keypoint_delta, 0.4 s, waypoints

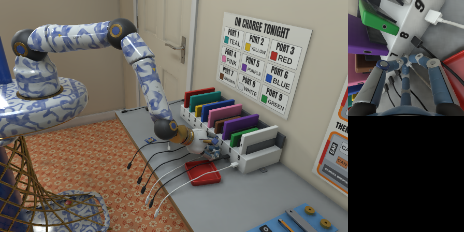R 175 556 786, 74 56 38, -50 83 -24, 7, tips 0 -5 145, 13 8 146, -13 7 146. Base. Camera 1367, 2 47 88, 100 -4 0

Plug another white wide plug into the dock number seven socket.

R504501502503495502498502500t500510494i470489479m531489478 B500500500
